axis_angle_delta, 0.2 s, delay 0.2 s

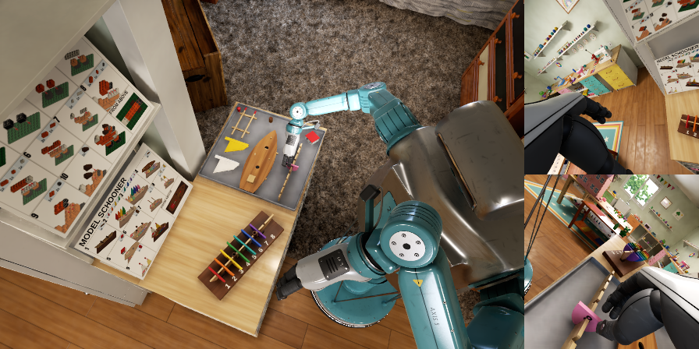R 233 -476 73, 7 9 -99, 65 75 11, 13, tips 15 32 125, 21 60 125, 4 61 125. L 448 71 670, 0 0 -100, -100 0 0, 96, tips 15 12 123, 21 -106 124, 4 -106 125. Base. Camera 568 146 1273, -15 -44 -88, -95 33 0

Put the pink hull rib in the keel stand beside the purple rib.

right position: 0.1 -0.1 -1.7; rotation: -0.38 -0.71 -0.59 0.1; gripper: 1.3; thumb: 0.0 0.0 0.0; index: 0.0 0.0 0.1
